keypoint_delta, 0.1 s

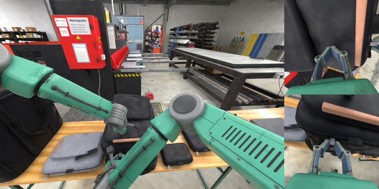R -113 529 289, -5 62 79, 100 -1 7, 14. L -107 450 399, -3 88 48, 7 48 -88, 0. Base. Camera 1521, 0 49 87, 100 0 0

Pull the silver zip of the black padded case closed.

R463501498511499502484499500 L500504500499501498499501498 B500500500
